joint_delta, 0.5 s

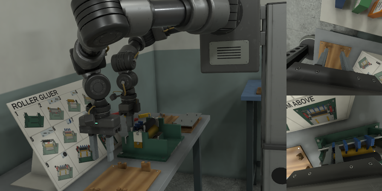R joints 82 2 -114 90 -65 -8 3, 462 -37 96, 1 0 -100, -9 -100 0, 7. L joints 95 61 -121 121 -66 -11 52, 390 400 162, 0 0 -100, 100 -9 0, 38. Torso joints 859. Base. Camera -8 1212 527, 30 -93 -21, -95 -29 -7

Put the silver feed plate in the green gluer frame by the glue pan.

R500500500499500500499515 B500500500
